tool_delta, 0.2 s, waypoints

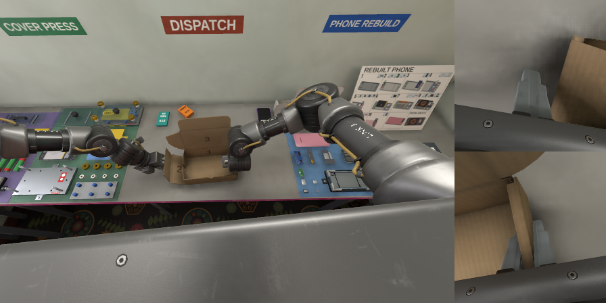R 30 710 363, -4 88 46, 100 0 9, 9. L -274 699 320, 33 93 15, 94 -34 5, 0. Base. Head -6 60. Camera 732, 0 87 50, 100 0 0

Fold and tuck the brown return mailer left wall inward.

R499501508500505501499 L501526502498502500500 B500500500
